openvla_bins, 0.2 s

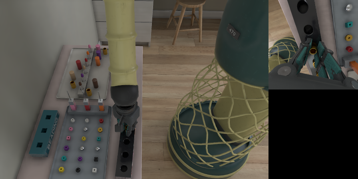R -26 146 824, 1 61 79, -83 -44 35, 19. Camera 796, 0 -61 -79

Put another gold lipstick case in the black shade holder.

128 128 128 128 128 128 78
